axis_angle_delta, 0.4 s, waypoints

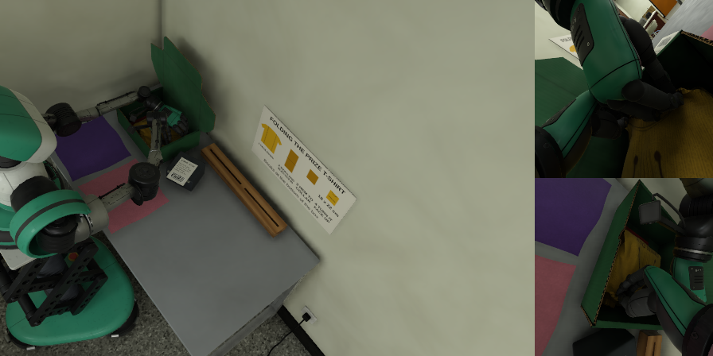R 547 93 70, 6 -36 -93, 33 89 -33, 0, tips 18 49 120, 24 58 126, 5 54 124, -13 51 122, -28 54 110. L 649 98 70, 35 -37 -86, -16 88 -44, 0, tips 14 -48 121, 19 -59 126, 3 -55 125, -13 -50 122, -27 -52 109. Base. Camera -39 -819 1534, 48 30 -82, 74 -64 19

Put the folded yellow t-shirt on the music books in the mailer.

right position: 0.0 -0.6 -0.7; rotation: -0.87 0.39 -0.31 3.0; thumb: 0.1 1.9 -1.1; index: -0.4 -1.9 -0.8; middle: 0.0 -0.6 -0.3; ring: 0.0 0.1 0.0; little: 0.0 0.0 0.0
left position: 0.0 -0.5 -0.8; rotation: -0.88 -0.42 -0.24 3.9; thumb: 0.6 -2.2 -1.2; index: 0.1 2.0 -0.8; middle: 0.1 0.8 -0.4; ring: 0.0 0.0 0.0; little: 0.0 0.0 0.0
